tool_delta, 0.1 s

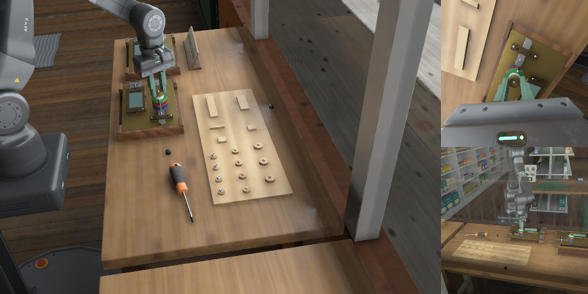R -221 727 1230, 0 100 0, -80 0 -60, 24. Base. Camera 815, -3 61 79, 100 4 0

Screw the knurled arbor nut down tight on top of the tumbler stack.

R500500500500500559489
